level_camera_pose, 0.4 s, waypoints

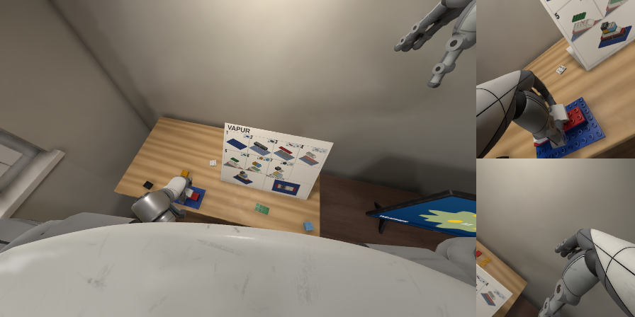R 360 191 328, 1 100 -1, 10 1 100, 104, tips 9 -10 133, 25 112 135, 7 113 135, -11 113 131. L -222 692 207, 0 100 1, -22 1 -98, 13, tips 16 -30 122, 18 -72 123, 7 -49 68, -11 -46 60. Base. Head 6 60. Camera 765, 0 88 48, 100 0 0
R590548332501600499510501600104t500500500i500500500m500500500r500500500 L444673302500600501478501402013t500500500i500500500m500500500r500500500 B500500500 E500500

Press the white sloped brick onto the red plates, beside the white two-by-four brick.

L445674302499600501481501402001t500473489i506527486m500500501r500501501
